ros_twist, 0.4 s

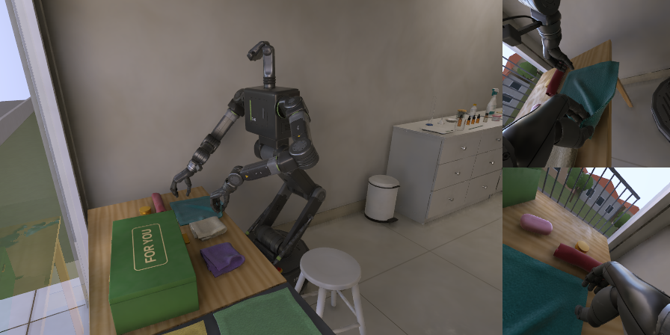R 511 -71 760, 4 -1 -100, 93 -36 4, 36, tips 15 21 125, 21 72 125, 4 72 125, -13 72 122, -28 75 109. L 407 154 739, 0 0 -100, -43 90 0, 0, tips 17 -44 123, 22 -58 126, 4 -53 124, -13 -51 122, -27 -53 110. Base. Camera 1001 1274 1419, -53 -77 -35, -82 57 -1

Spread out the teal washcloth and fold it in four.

right_twist: {linear: {x: -0.150, y: 0.031, z: 0.002}, angular: {x: -0.15, y: -0.38, z: -0.06}}
right_gripper: {position: 0.040}
right_thumb: {thumb_x: 0.000, thumb_y: -0.002, thumb_z: 0.000}
right_index: {index_x: 0.000, index_y: 0.005, index_z: 0.000}
right_middle: {middle_x: 0.000, middle_y: 0.005, middle_z: 0.000}
right_ring: {ring_x: 0.000, ring_y: 0.005, ring_z: 0.000}
right_little: {little_x: 0.000, little_y: 0.005, little_z: 0.000}
left_twist: {linear: {x: -0.001, y: 0.000, z: 0.001}, angular: {x: 0.00, y: 0.00, z: 0.00}}
left_gripper: {position: 0.000}
left_thumb: {thumb_x: 0.000, thumb_y: 0.000, thumb_z: 0.000}
left_index: {index_x: 0.000, index_y: 0.000, index_z: 0.000}
left_middle: {middle_x: 0.000, middle_y: 0.000, middle_z: 0.000}
left_ring: {ring_x: 0.000, ring_y: 0.000, ring_z: 0.000}
left_little: {little_x: 0.000, little_y: 0.000, little_z: 0.000}
cmd_vel: {linear: {x: 0.000, y: 0.000}, angular: {z: 0.000}}
